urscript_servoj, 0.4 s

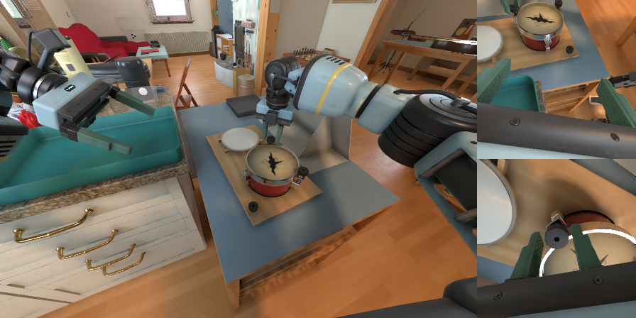R joints 126 21 -89 58 -88 94 72, 660 -184 118, 0 0 -100, -57 -82 0, 37. L joints 100 41 -35 94 -65 90 -46, 527 157 275, -6 -83 -56, -99 13 -10, 110. Torso joints 329. Base. Head -7 44. Camera 220 -11 454, 72 -9 -69, -13 -99 0
servoj([2.2051, 0.3681, -1.5589, 1.0078, -1.5298, 1.6371, 1.2482]) # right
rq_move(170) # right
servoj([1.7412, 0.7108, -0.6056, 1.6424, -1.1420, 1.5683, -0.8071]) # left
rq_move(0) # left
set_torso([0.329])
set_base([0.000, 0.000, 0.0000])
set_head([-0.1307, 0.7638])

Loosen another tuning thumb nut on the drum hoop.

servoj([2.2034, 0.3706, -1.5555, 1.0116, -1.5302, 1.6387, 2.1921]) # right
